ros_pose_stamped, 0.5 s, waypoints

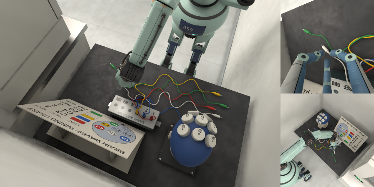R 533 -214 62, -24 -34 -91, 53 74 -42, 19, tips 0 -18 147, 16 9 147, -15 9 146. Base. Camera 897 37 839, -39 -17 -91, -39 92 -1
pose: {position: {x: 0.5326, y: -0.2136, z: 0.0618}, orientation: {x: -0.298, y: -0.931, z: 0.203, w: 0.062}}
gripper: {position: 0.0194}
thumb: {thumb_x: 0.0000, thumb_y: -0.0176, thumb_z: 0.1468}
index: {index_x: 0.0158, index_y: 0.0089, index_z: 0.1469}
middle: {middle_x: -0.0151, middle_y: 0.0086, middle_z: 0.1464}
base: {forward: 0.0000, left: 0.0000, turn_left: 0.000}

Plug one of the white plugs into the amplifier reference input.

pose: {position: {x: 0.5291, y: -0.2272, z: 0.0271}, orientation: {x: -0.303, y: -0.925, z: 0.217, w: 0.067}}
gripper: {position: 0.0191}
thumb: {thumb_x: 0.0000, thumb_y: -0.0173, thumb_z: 0.1466}
index: {index_x: 0.0151, index_y: 0.0088, index_z: 0.1471}
base: {forward: -0.0001, left: -0.0001, turn_left: 0.000}
